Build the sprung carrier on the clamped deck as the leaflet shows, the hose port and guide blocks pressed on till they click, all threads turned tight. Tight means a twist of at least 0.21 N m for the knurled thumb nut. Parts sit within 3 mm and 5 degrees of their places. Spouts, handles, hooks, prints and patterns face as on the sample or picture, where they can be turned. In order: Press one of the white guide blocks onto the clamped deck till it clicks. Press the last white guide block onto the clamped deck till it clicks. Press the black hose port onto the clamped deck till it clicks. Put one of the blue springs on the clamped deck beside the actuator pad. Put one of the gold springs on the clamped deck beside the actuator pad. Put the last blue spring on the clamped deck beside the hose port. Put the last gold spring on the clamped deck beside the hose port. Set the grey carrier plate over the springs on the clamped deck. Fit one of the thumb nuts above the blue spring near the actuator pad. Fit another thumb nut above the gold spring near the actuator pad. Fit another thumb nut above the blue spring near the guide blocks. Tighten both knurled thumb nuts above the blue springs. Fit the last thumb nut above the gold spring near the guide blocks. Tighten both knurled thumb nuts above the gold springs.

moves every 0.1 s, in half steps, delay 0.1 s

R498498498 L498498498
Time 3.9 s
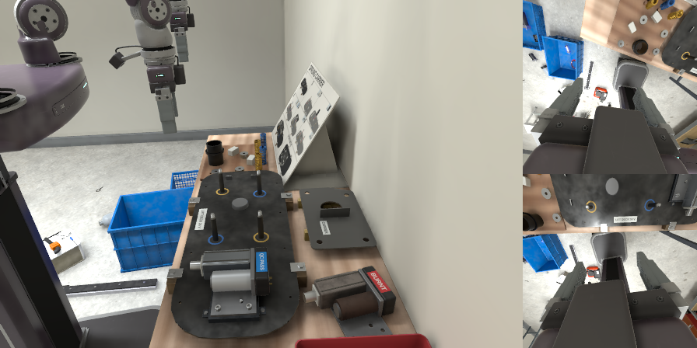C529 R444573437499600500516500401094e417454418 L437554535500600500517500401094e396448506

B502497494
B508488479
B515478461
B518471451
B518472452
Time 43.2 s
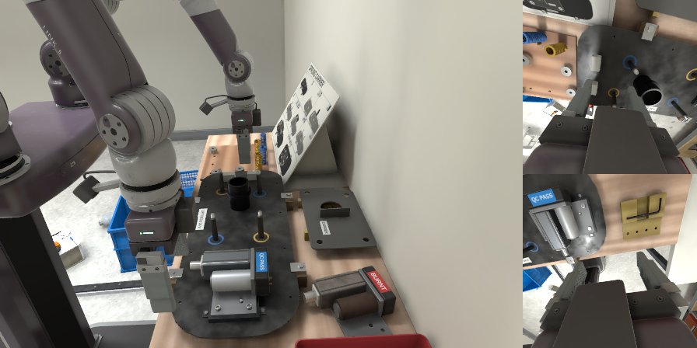C529 R462595341500600500501500400094e427478357 L484605460500600500501500400062e442492464

L517498613
L517500613
L519500613
L519500615
L519500613
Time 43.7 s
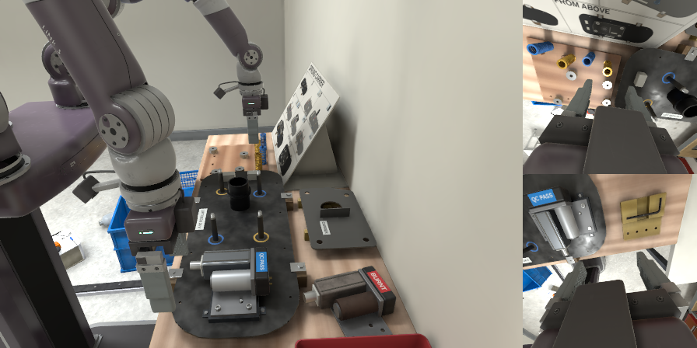C529 R462594341500600500501500400094e427478357 L490605493500600499501499400062e444495482

L519500613
L517500613502502500500
L518502609
L516508600
L511524570
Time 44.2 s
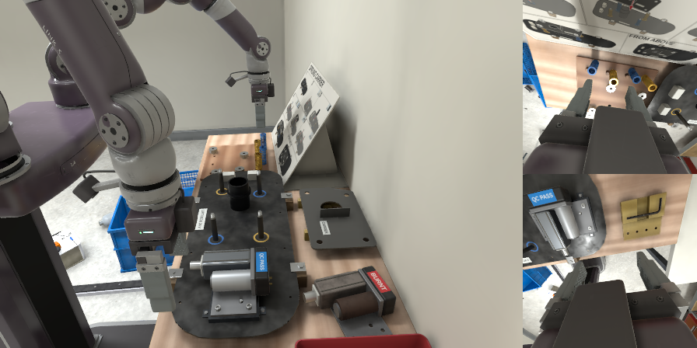C529 R462594341500600500501500400094e427478357 L495605523499600499500499400062e445503499

L506536538
L503534515
L499524504
L498512500
hold
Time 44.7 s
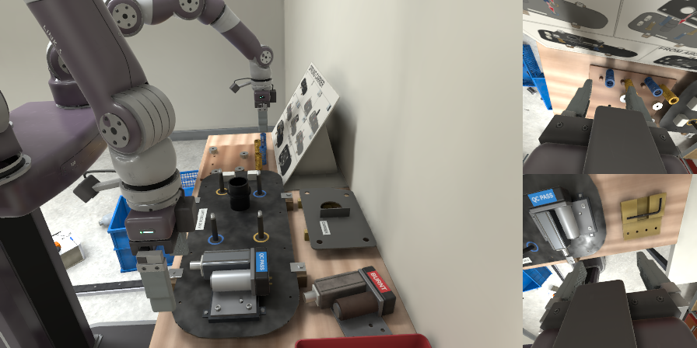C529 R462594341500600500501500400094e427478357 L496613531499600499500499400062e448512505

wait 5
L498498498
hold
L498498498
hold
hold
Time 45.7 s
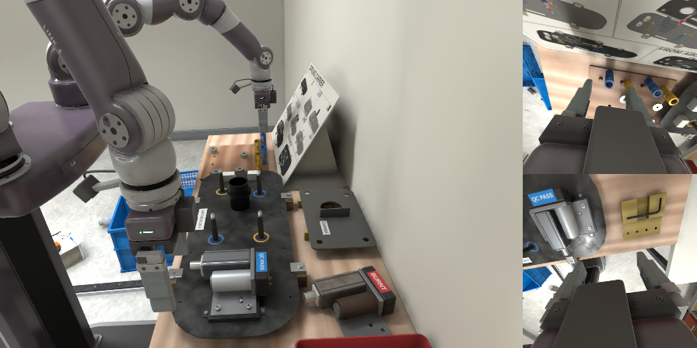C529 R462594341500600500501500400094e427478357 L496613531500600500500500400062e448513505

L498498500500500500472
hold
hold
hold
L498500500
L496516499
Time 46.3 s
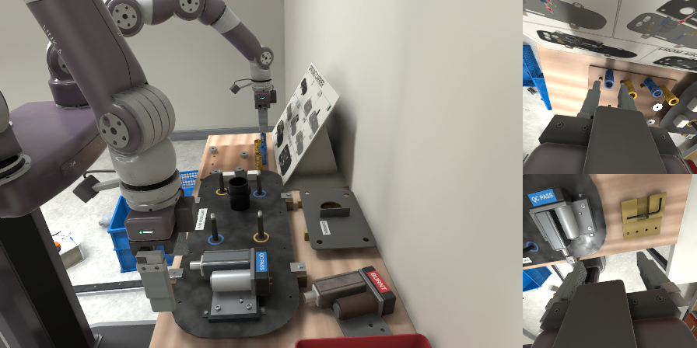C529 R462594341500600500501500400094e427478357 L496614530499600500500500400034e448513505

L494534499500498498500
L496540501
L498538502
L498534500
L498530498
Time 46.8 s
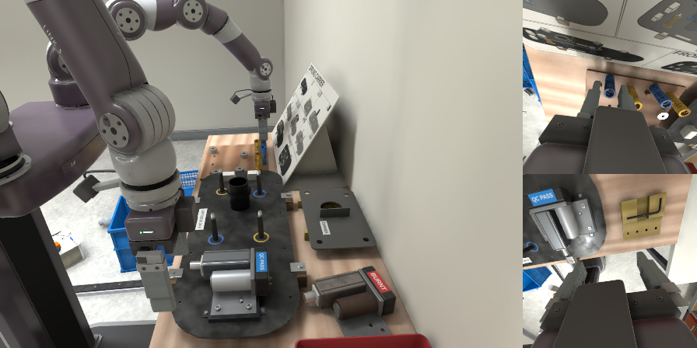C529 R462594341500600500501500400094e427478357 L495623531500600500501500400034e449518506

L498516498
hold
L496498499
hold
hold
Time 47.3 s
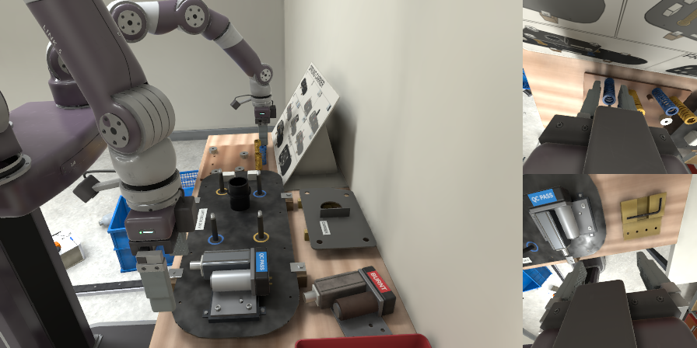C529 R462594341500600500501500400094e427478357 L495626530500600500501500400034e450522506

hold
L498498500500500500466
hold
hold
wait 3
L498476498
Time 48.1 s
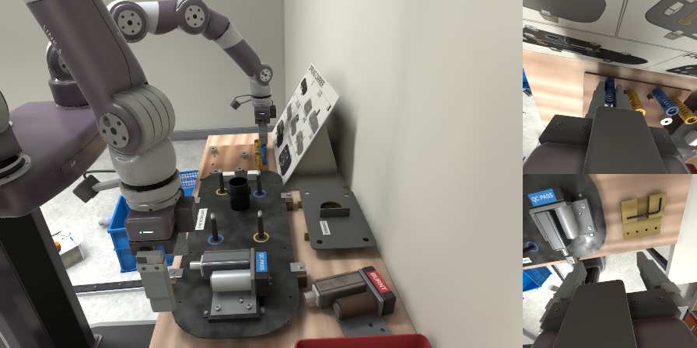C529 R462594341500600500501500400094e427478357 L495626531500600500501500400019e450522506

L497452495
L494428480
L489416460
L483416439
L480426419
